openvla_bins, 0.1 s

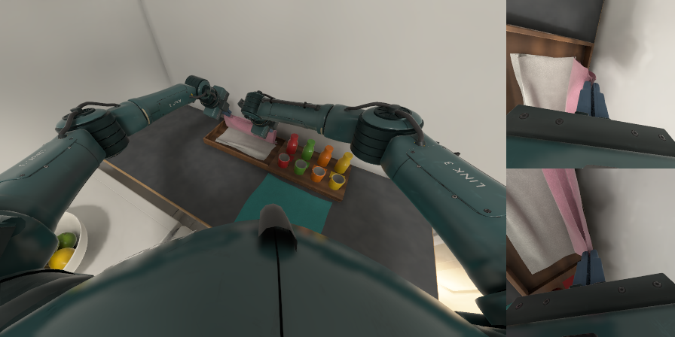R 68 -157 661, 31 6 95, 39 -92 -7, 2. L -108 -239 724, 31 6 95, 39 -92 -7, 2. Base. Head 6 52. Camera 529, 0 -62 -78

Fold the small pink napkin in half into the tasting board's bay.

126 134 129 124 126 129 7 126 133 129 123 126 129 7 128 128 128 128 128
